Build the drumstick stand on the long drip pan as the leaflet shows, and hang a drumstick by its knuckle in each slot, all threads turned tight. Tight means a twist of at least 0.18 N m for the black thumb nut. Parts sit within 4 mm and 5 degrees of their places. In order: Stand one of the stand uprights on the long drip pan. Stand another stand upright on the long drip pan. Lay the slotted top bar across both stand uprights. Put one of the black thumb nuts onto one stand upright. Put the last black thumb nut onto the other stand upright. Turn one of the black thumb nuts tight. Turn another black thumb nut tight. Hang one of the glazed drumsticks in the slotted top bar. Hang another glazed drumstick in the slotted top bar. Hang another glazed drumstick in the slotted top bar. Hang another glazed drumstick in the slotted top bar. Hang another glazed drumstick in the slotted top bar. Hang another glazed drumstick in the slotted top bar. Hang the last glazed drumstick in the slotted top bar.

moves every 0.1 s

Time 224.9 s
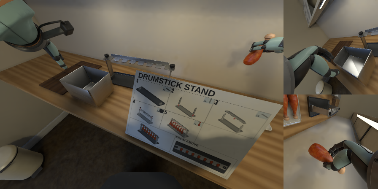C547 R625543355529552580408493538022t513521604i520558605m505552605e630529240 L430541324497597525568520430036t513485604i520436605m505436605e385504253 E500538

B505561517
B505564518
B505566518
B506569519
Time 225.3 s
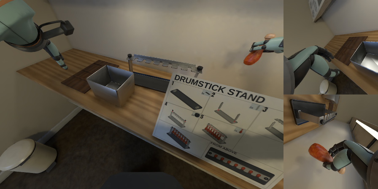C547 R625543355529552580408493538022t513521604i520558605m505552605e630529240 L430542324497597525568520430036t513485604i520436605m505436605e385504254 E500538

B506571519
B506571519
B506572520
B506572520
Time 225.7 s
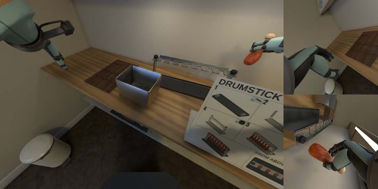C547 R625542355529552580408493538022t513521604i520558605m505552605e626529241 L431542324497597525569520430036t513485604i520436605m505436605e381504253 E500538

B505571520
B505570519
B506568519
B506566518
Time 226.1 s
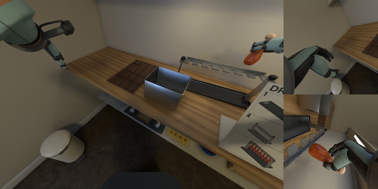C547 R625542355529552580408493538022t513521604i520558605m505552605e631529240 L431541324497597525568520430036t513485604i520436605m505436605e386504254 E500538

B505564517
B505561516
B505557516
B504552515
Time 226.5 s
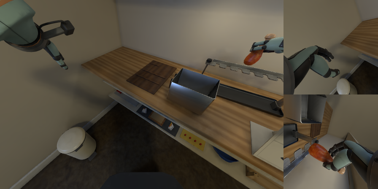C547 R625542355529552580408493538022t513521604i520558605m505552605e631529240 L431542324498597525569520430036t513485604i520436605m505436605e386504254 E500538

B504548513
B504543511
B503537510
B503532509
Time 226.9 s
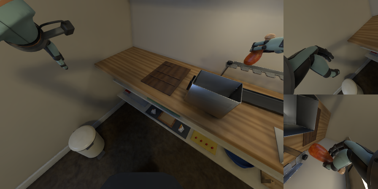C547 R625542355530552580408493538022t513521604i520558605m505552605e629529240 L431542324498597525569520430036t513485604i520436605m505436605e384504253 E500538

B503527508
B502520506
B501514504
B501508502
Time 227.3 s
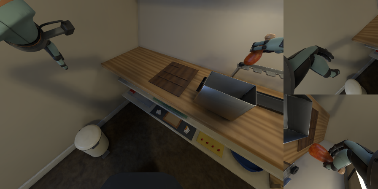C547 R625542355530552580408493538022t513521604i520558605m505552605e632529240 L431542324498597525569520430036t513485604i520436605m505436605e387504254 E500538

hold
hold
hold
hold
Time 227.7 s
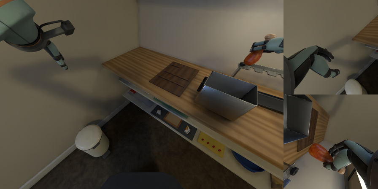C547 R625543355529552580408493538022t513521604i520558605m505552605e630529240 L431541324497597525568520430036t513485604i520436605m505436605e385504254 E500538

hold
hold
hold
hold
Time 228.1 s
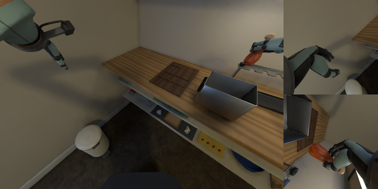C547 R625542355529552580408493538022t513521604i520558605m505552605e631529240 L431542324497597525569520430036t513485604i520436605m505436605e386504254 E500538

hold
hold
R504504498
R511511498
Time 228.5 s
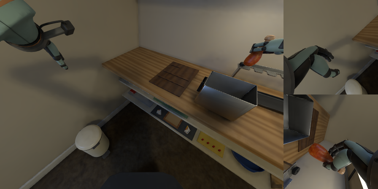C547 R627544355529552580408493538022t513521604i520558605m505552605e631529240 L431542324497597525568520430036t513485604i520436605m505436605e386504254 E500538

R521522498
R529532498
R533537498500501500500
R532538499
